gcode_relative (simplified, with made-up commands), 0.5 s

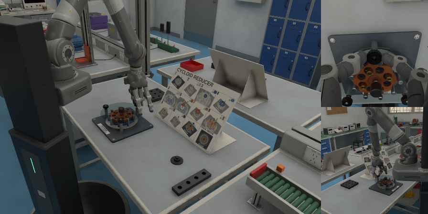R 356 -191 100, 1 0 -100, -50 -86 0, 25, tips 0 -26 176, 30 101 173, 0 23 178, -30 98 175. Base. Camera -613 -852 722, 77 41 -48, 48 -88 2

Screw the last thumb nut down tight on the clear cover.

G91 G1 X0.4 Y0.0 Z-0.1 A0.2 B0.0 C32.6 S33.1
M100 (thumb) 0.0 -5.6 0.2
M100 (index) 0.0 1.2 -1.1
M100 (middle) 0.0 5.3 0.5
M100 (ring) 0.0 0.8 -1.1
